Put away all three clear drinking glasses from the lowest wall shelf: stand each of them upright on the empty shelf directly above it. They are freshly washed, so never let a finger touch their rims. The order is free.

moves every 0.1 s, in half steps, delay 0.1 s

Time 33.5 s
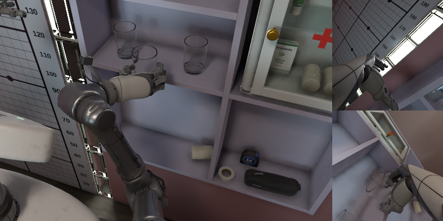C544 R491626428516526595599500483059t512513634i526587636m507588635r489587631e495692368 L404592446583518553554498416103t509510633i525388635m507387635r489387631e324650404

R525504584t501523497e572460529
R522512584t501523497e569462524
R520512580t501523497e545470518
R516514564t501523497e519488507
R511518541t501523497e503502498
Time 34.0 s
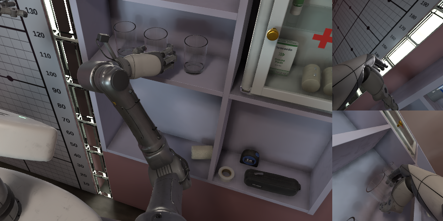C544 R497628450517526595598500482059t512513634i526587636m507588635r489587631e508684373 L405592446583519553554498416103t509510633i525388635m507387635r489387631e324650404

R506522520t501523497e502510492
R503522505t500518498i499491499m500494499r500498500e502512492
R502514499t500506500i500497500m500498500r500499500
R501502497t500499500i500501500m500501500r500501500
R501498497
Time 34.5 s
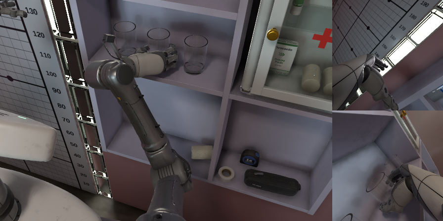C544 R498633455517526595599500483061t512511634i526588636m507589636r489588632e508686372 L405592446583519553554498416103t509510633i525388635m507387635r489387631e324650404

Ri500501500m500501500r500501500
Rt500499500m500501500r500501500
Rt500497500i500503500m500503500r500503500
Rt499494500i500507500m500507500r500507500
Rt499494500i499509500m500507500r500508500
Ri499505500
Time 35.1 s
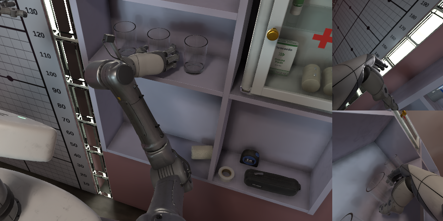C544 R498633455517526595599500483074t511506634i525596636m507596636r489595632e508686372 L405592446583519553554498416103t509510633i525388635m507387635r489387631e324650404

R503498493
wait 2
Rt500501500
hold
R499498488
R496496469
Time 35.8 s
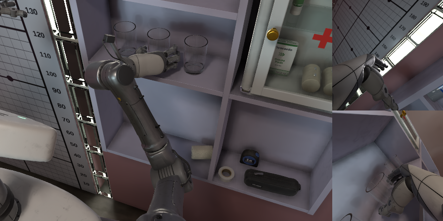C544 R498633454517526595599500483077t511505634i525598636m507598636r489597632e508686371 L405592447583519553554498416103t509510633i525388635m507387635r489387631e324650404

R492492448
R489492430
R484492415e479524483
R481494402e445540472
R477494397e422546466
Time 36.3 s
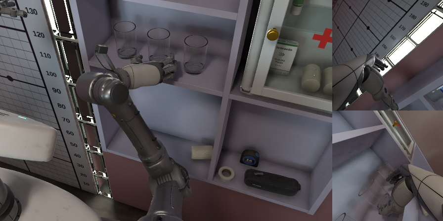C544 R495631436516526595599500484077t511505634i525598636m507598636r489598632e504692367 L405592446583519552554498416103t509510633i525388635m507387635r489387631e324650404

R477494400e418542463
R482494416e433530468
R488496436e450520476
R493498461e469510487
hold
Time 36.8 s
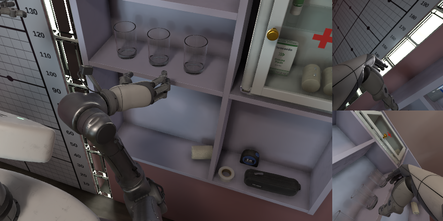C544 R490630417516526595599500483077t511505634i525598636m507598636r489598632e489699360 L405592446583519552554498416103t509510633i525388635m507387635r489387631e324650404

R501500494
hold
hold
hold
hold
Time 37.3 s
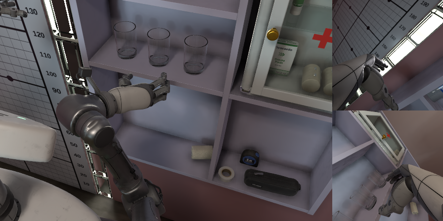C544 R490631417517526595599500483077t511505634i525598636m507598636r489598632e488700360 L405592446583519553554498416103t509510633i525388635m507387635r489387631e324650404

hold
hold
hold
hold
hold
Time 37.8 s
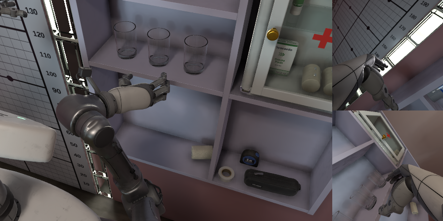C544 R490631417517526595599500483077t511505634i525598636m507598636r489598632e488699360 L405592446583519553554498416103t509510633i525388635m507387635r489387631e324650404

hold
hold
hold
hold
hold
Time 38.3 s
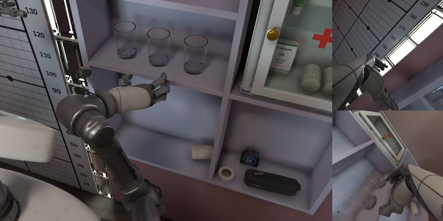C544 R490631417517526595599500483077t511505634i525598636m507598636r489598632e488699360 L405592446583519553554498416103t509510633i525388635m507387635r489387631e324650404

done
